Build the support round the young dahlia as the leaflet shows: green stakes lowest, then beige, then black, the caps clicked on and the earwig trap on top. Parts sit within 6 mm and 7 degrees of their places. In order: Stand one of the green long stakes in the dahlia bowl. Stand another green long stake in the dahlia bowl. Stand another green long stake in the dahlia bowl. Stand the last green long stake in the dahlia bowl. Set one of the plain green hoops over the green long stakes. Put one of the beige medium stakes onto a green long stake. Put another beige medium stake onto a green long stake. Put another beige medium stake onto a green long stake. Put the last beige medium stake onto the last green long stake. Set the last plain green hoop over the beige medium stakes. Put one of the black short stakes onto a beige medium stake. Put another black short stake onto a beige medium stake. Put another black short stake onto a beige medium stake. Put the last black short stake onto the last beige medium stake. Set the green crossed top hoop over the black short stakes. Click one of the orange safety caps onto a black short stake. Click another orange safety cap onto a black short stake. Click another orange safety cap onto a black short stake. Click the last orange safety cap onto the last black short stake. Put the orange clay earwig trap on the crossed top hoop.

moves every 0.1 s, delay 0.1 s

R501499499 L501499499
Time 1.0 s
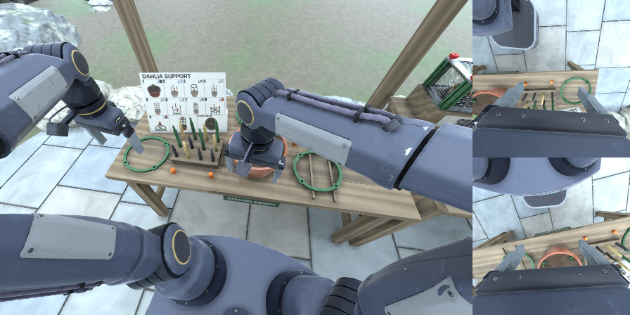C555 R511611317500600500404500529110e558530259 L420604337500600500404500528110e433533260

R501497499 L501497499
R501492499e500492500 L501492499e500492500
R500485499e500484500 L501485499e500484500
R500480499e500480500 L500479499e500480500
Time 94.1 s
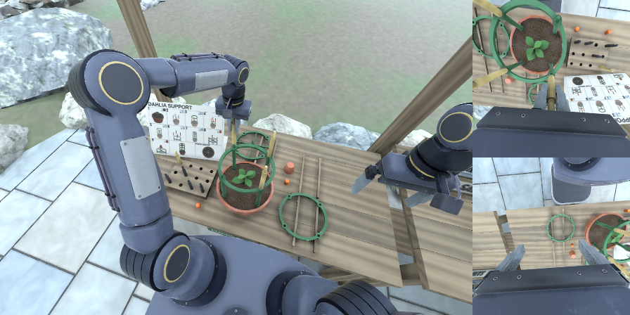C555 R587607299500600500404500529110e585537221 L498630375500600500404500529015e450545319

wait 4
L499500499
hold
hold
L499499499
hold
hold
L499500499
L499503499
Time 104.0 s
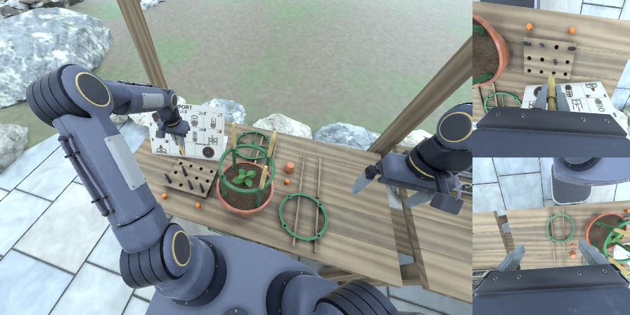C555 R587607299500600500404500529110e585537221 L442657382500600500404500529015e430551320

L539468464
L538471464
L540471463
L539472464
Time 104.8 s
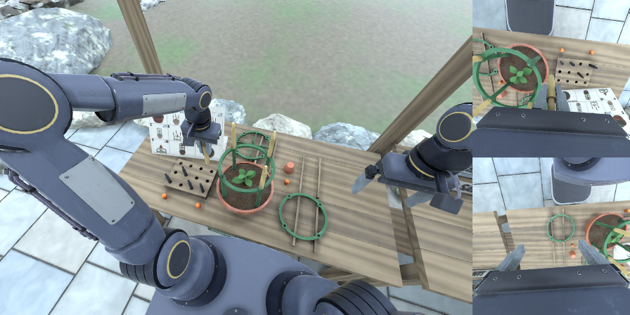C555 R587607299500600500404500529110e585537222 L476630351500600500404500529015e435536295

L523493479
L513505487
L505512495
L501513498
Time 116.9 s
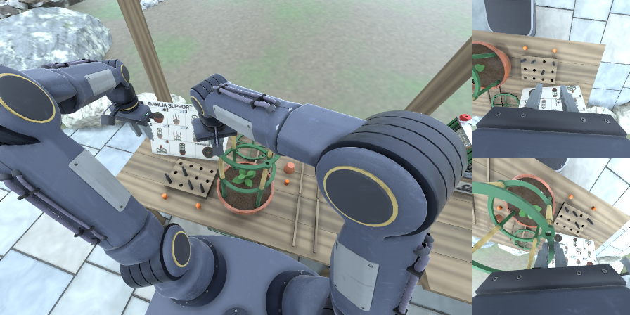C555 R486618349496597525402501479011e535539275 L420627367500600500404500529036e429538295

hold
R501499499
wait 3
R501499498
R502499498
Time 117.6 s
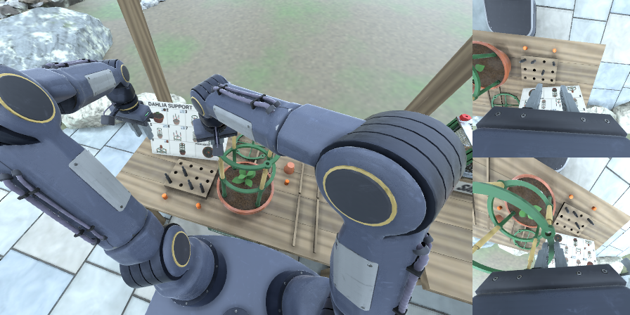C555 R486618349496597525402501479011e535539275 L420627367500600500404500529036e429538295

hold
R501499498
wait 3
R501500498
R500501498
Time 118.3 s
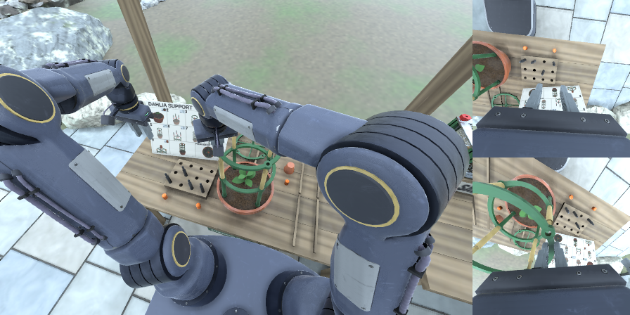C555 R486618349496597525402501479011e535538275 L420627367500600500404500529036e429538295

R500502499
R501504499
R501505498
R501504498
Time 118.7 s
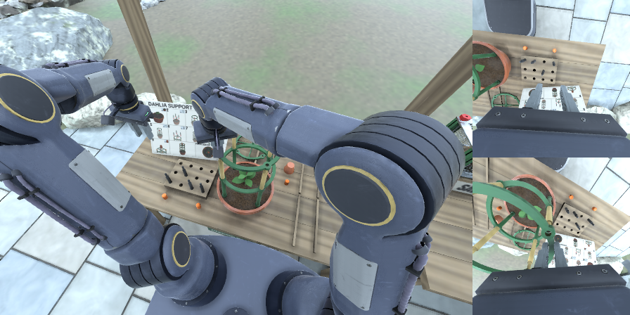C555 R486619349496597525402501479011e535539275 L420627367500600500404500529036e429538295

R501504499
R501504499
R501504499
R501504499
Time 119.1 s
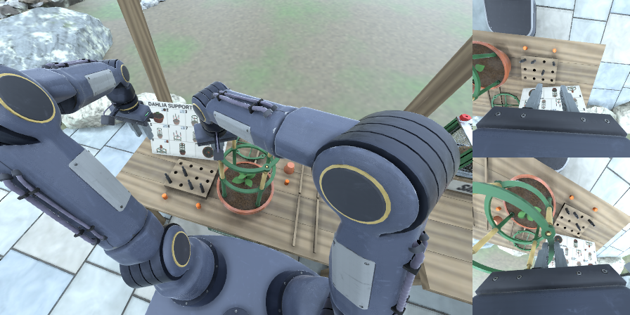C555 R486622349496597525402501479011e534539276 L420627367500600500404500529036e429538295

R501505498
R501505498
R501504499
R501504499
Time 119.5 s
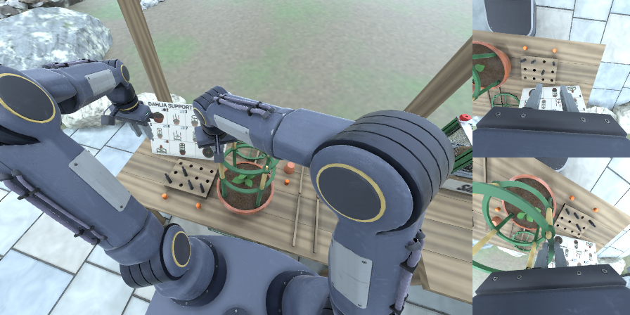C555 R486624349496597525402501479011e534539276 L420627367500600500404500529036e429538295

R501504498
R501504498
R500502499
hold
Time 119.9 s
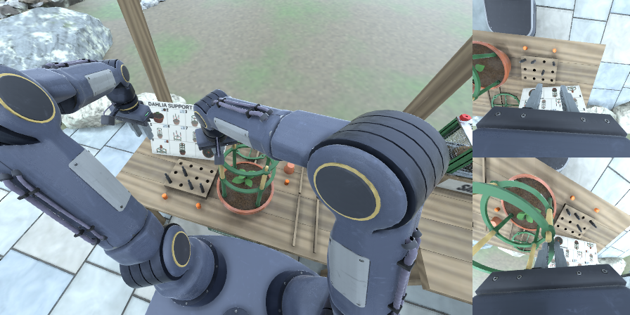C555 R486626349496597526402502479011e533540277 L420627367500600500404500529036e429538295

hold
hold
R501501498500500500527
hold
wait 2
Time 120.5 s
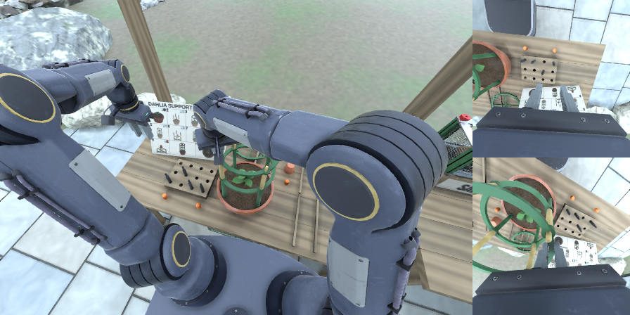C555 R486626349496597526402502479012e533540277 L420627367500600500404500529036e429538295

hold
hold
hold
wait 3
R502487499 L504503501
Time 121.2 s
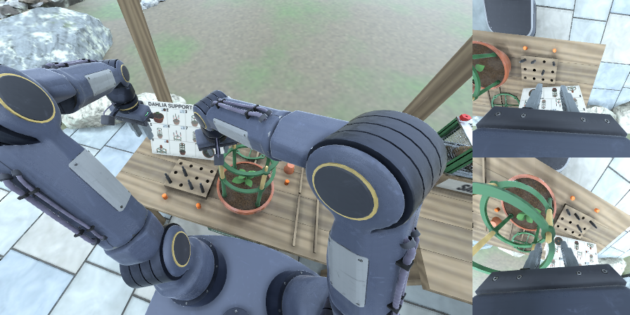C555 R486627349496597525402502479038e533540277 L420627367500600500404500529036e429538295

R505475500 L508510504
R519473501499501500500 L513526508
R535479501498501500500 L517541511
R548488503497501500500 L519550513e498517533
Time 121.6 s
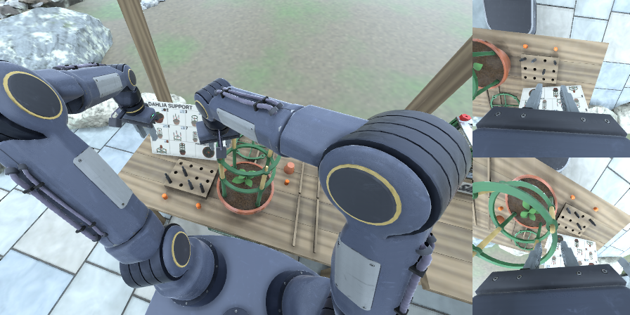C555 R488620349496597525402502479038e537538275 L422631369500600500404500529036e430539300

R556497504496501499500 L519554513e498520536
R557502504496501499500 L517556512
R557505502497500499500 L516557510
R559506499497501499500 L513559508
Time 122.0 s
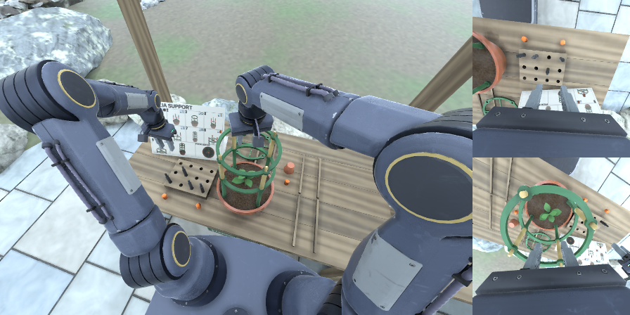C555 R512616351497598520402501480038e550535273 L431658375500600499404500529036e430548315

R559506496496501499500 L511558506
R558507491496501499500 L506552503
R558507486496501499500 L503545501
R555506480496501500500 L501530500
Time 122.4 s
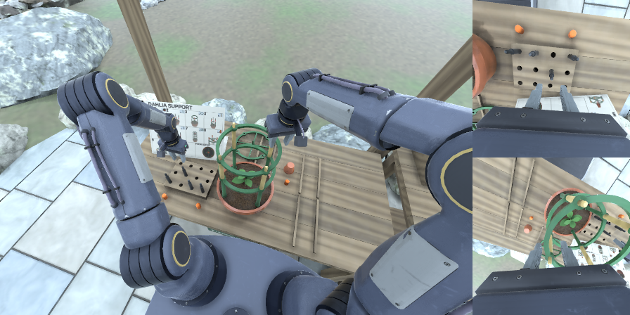C555 R535619350498599515402501481038e562534271 L435681378500600499404500529036e431562331

R554506475496501499500 L500518499
R552506470496502499500 L500508499
R549506467496501499500
R549507464496501499500
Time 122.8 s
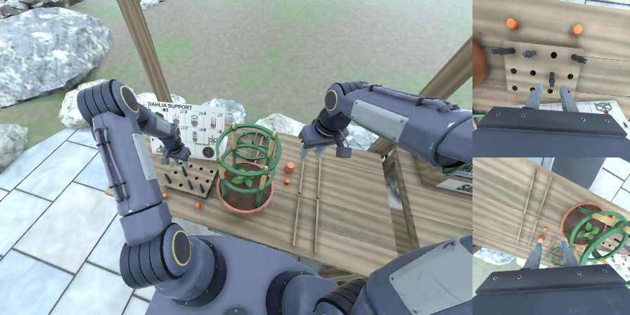C555 R558622341499600509402500483038e572533263 L435693378500600499404500529036e431569336

R546506463496501499500
R544506463497501499500
R540505466497501499500
R533504473497501500500
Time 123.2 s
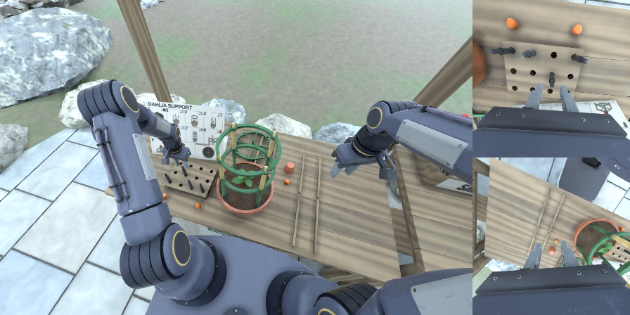C555 R579625326500600504401500484038e578533251 L435693379500600500404500529036e431569336

R521503482498500500500
R511501490
hold
hold
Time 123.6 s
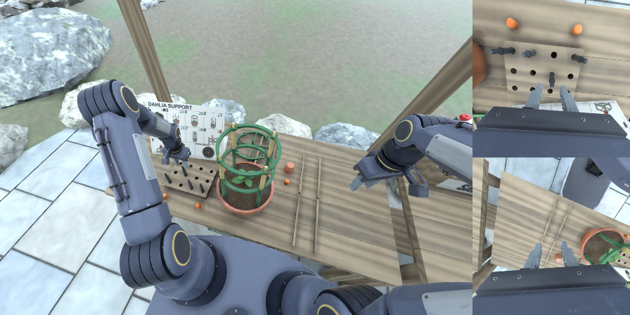C555 R591627316500600501401500485038e581533246 L435693379500600500404500529036e431569336

hold
hold
hold
R499500500
L499499499
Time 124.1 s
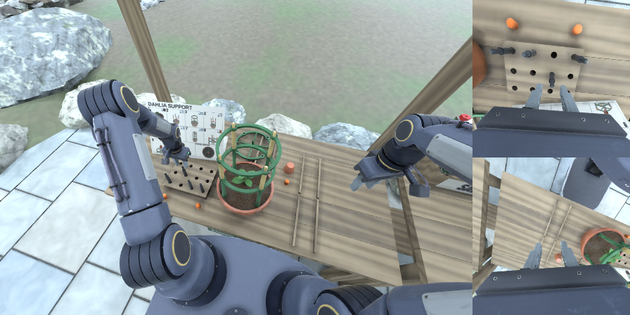C555 R592627315500600501401500485038e581533246 L435693379500600500404500529036e431569336

hold
hold
hold
L500510499
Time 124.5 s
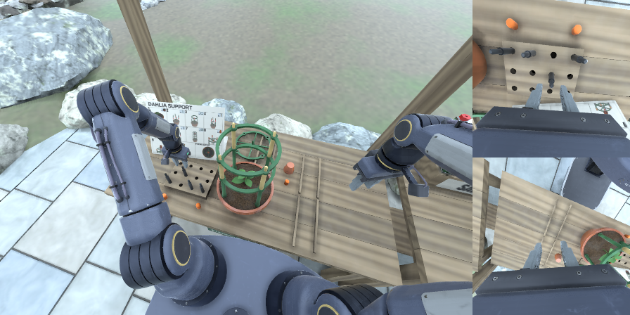C555 R591627316500600501401500485038e581533246 L435693379500600500404500529036e431569336

L500521499
L500529499
L500532499
L499526499
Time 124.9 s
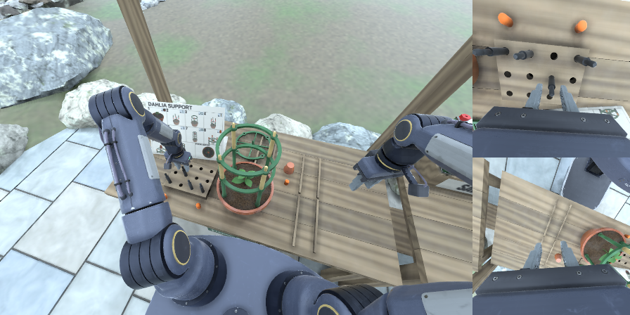C555 R591627316500600501401500485038e581533246 L435703379500600499404500529036e431575340

L499519499
L500515500501500500500
L501512499
L500506499
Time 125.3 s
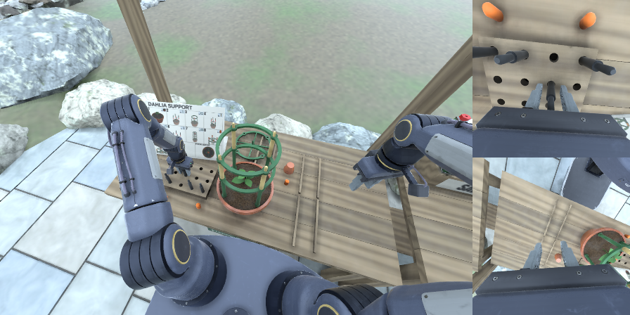C555 R591627316500600501401500485038e581533246 L435712379500600500404500529036e431583344

hold
hold
L501498499500500500464
hold
L500499499
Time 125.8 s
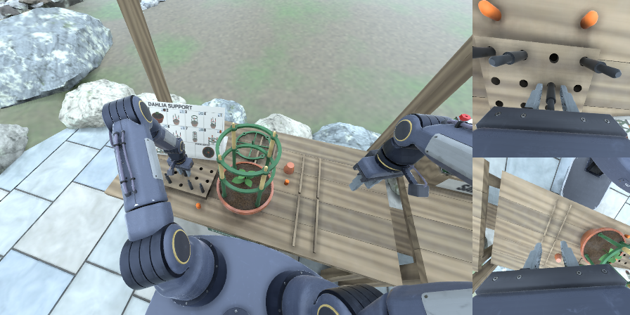C555 R591627316500600501401500485038e581533246 L435713379500600500404500529036e431584344

hold
hold
hold
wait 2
L500485500
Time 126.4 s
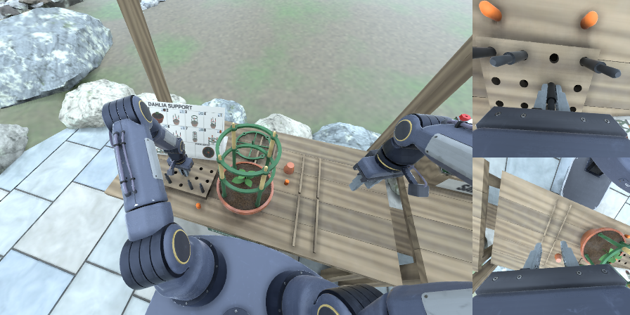C555 R591627316500600501401500485038e581533246 L435713379500600500404500529015e431584344

L500469500
L501455498
L502444498
L504437497
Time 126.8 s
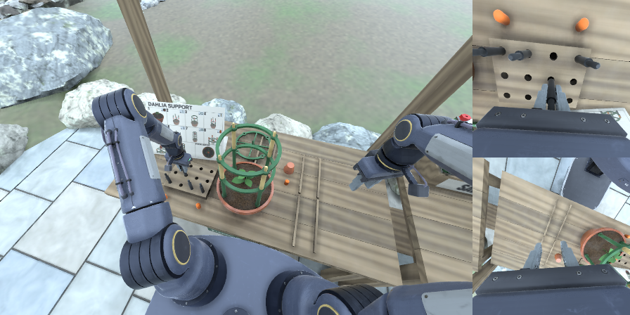C555 R591627316500600500401500485038e581533246 L435701379500600500404500529015e431575340

L505436496
L507437495
L510438493
L514438492
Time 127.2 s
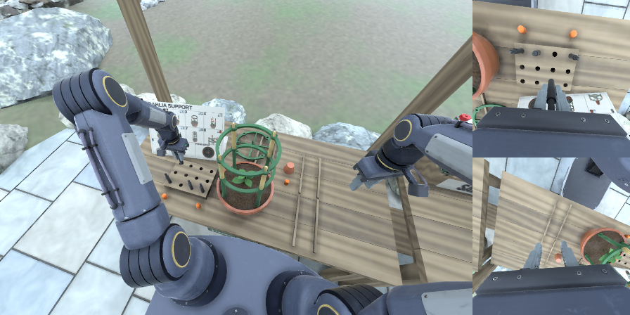C555 R591627316500600500401500485038e581533246 L436677378500600500404500529015e432556326

L517441490
L521442488
L524444486
L529446483
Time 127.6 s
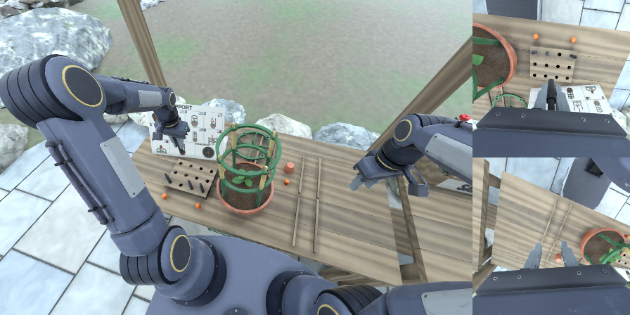C555 R591627316500600500401500485038e581533246 L444648374500600500404500529015e434543310

L532451481
L537454479
L541459477
L546463475
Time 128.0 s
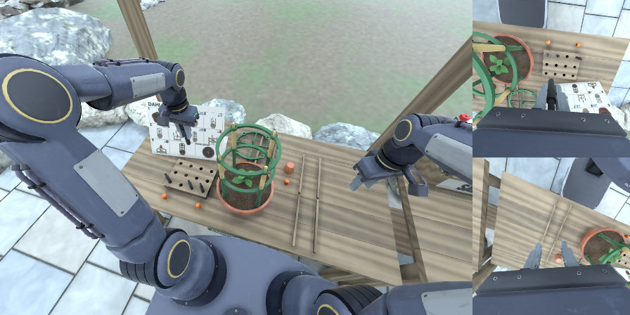C555 R591627316500600500401500485038e581533247 L458626366500600500404500529015e435536297

L547469473
L548474472
L551477471
L551479472
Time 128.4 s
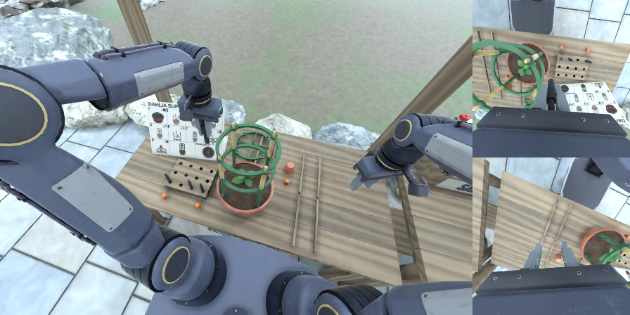C555 R591627316500600500401500485038e580533247 L476612356500600500404500529015e436534291

L552479471
L551480471
L551481471
L549487471
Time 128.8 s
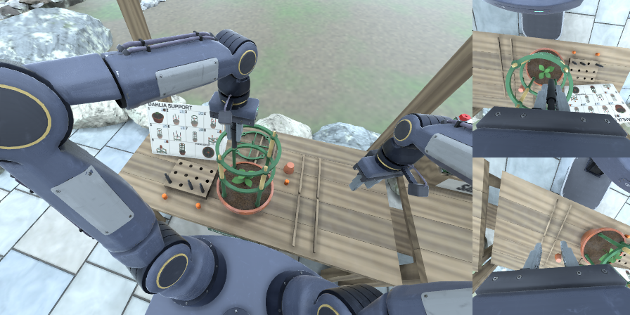C555 R591627316500600501401500485038e580533247 L502602341500600500404500529015e441533293

L546496473
L533510481
L518521489e511503510
L507522495
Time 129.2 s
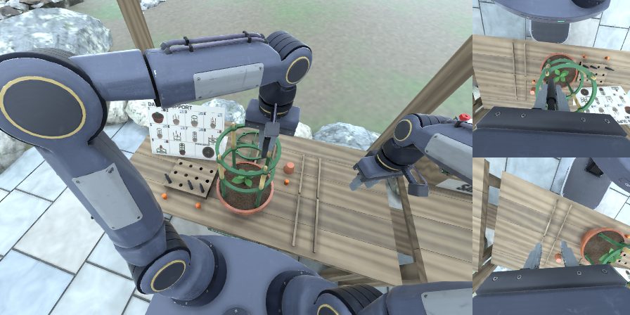C555 R591627316500600501401500485038e580533247 L521601331499600500404499529015e451533297

L501517498
L499509499
hold
hold
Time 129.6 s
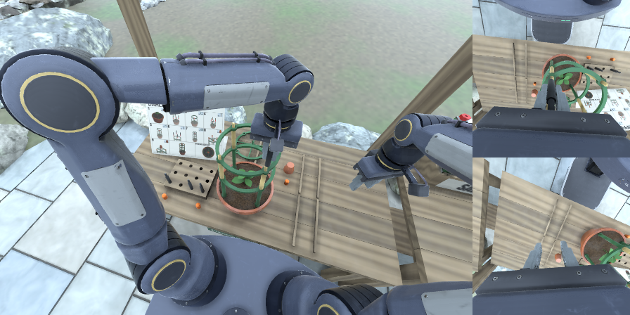C555 R591627316500600501401500485038e580533246 L523608329500600500404500529015e452534299

hold
hold
L498499499
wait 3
L499501499
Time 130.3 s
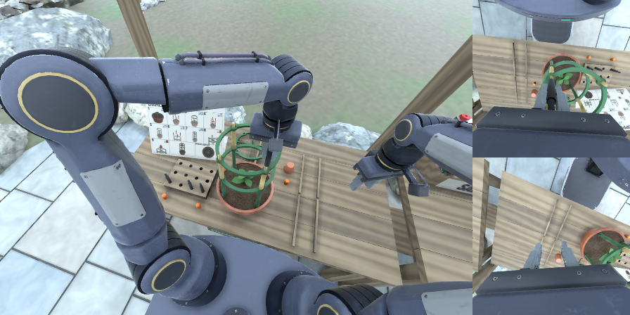C555 R591627316500600501401500485038e580533247 L523608329500600500404500529015e452534299

L498503499
L498505499
L498505499
L499505499
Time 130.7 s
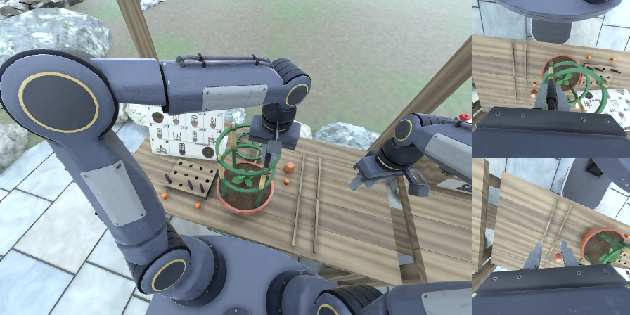C555 R591627316500600501401500485038e580533247 L522610329500600500404500529015e452534299

L499505499
L499504499
L499504499
L499505499
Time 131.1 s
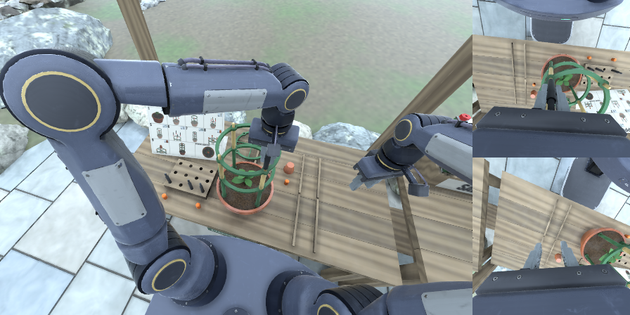C555 R591627316500600501401500485038e580533247 L522612329500600500404500529015e452534300

L500505499
L500504499
L499504499
L499505499
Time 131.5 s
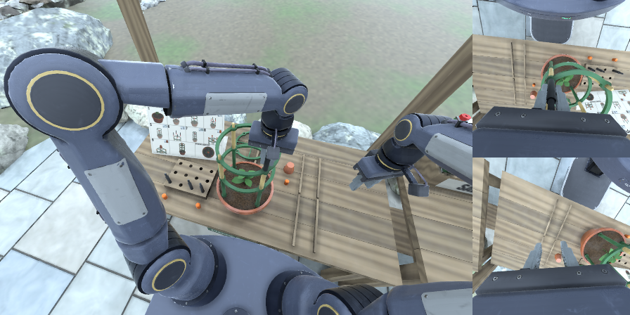C555 R591627316500600501401500485038e580533246 L522614329500600500404500529015e453534300

hold
L499501499
hold
hold
L499499499
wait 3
L499500499500500500521
hold
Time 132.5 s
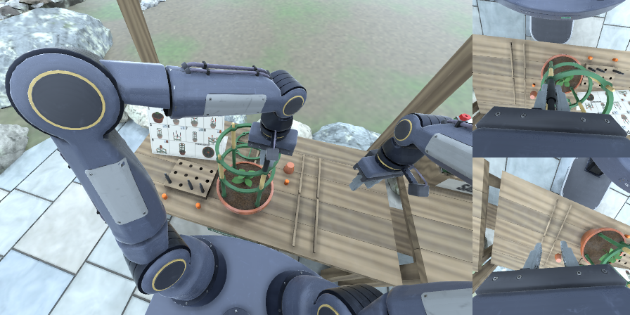C555 R591627316500600501401500485038e580533247 L522615329500600500404500529015e453535300

hold
hold
L500499499
hold
